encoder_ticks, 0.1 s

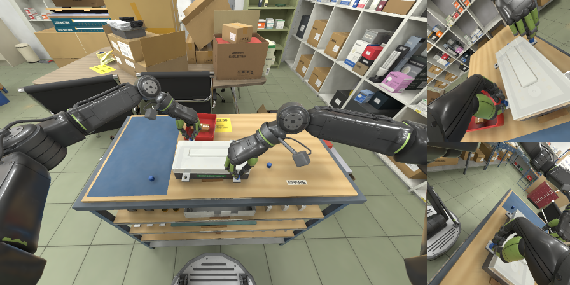R joints 90 50 -90 117 110 -57 -36, 366 -80 89, 1 1 -100, -13 99 1, 2, tips 15 39 123, 23 55 125, 6 56 125, -10 41 65, -21 39 59. L joints 83 35 -80 79 108 -67 -43, 535 93 89, -1 -1 -100, -13 99 -1, 6, tips 15 -37 125, 24 -57 126, 6 -59 125, -10 -40 66, -22 -39 60. Torso joints 379. Base. Head 0 46. Camera 104 0 499, 69 0 -72, 0 -100 0
3071,2612,1019,3384,3298,1396,1643,2,15,39,123,23,55,125,6,56,125,-10,41,65,-21,39,59,2996,2447,1143,2949,3280,1284,1555,6,15,-37,125,24,-57,126,6,-59,125,-10,-40,66,-22,-39,60,379,0,0,2048,2047,2572

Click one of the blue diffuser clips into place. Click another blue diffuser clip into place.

3070,2612,1019,3384,3298,1397,1643,0,15,39,123,23,55,125,6,56,125,-10,41,65,-21,39,60,2996,2447,1143,2949,3280,1284,1555,2,15,-40,123,24,-55,125,6,-57,125,-10,-40,66,-21,-39,60,379,0,0,2048,2047,2572
